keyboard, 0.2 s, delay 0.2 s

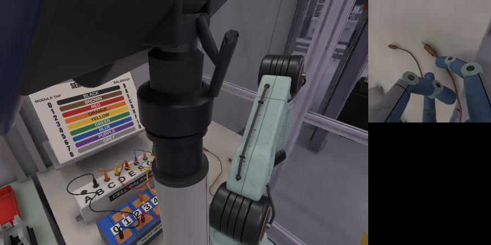R 283 688 730, -26 72 65, 26 70 -67, 29, tips 0 29 103, 17 9 146, -17 9 147. Base. Camera 742, 2 54 84, 100 -3 0

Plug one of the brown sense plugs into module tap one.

> a3 f6 w12 x1
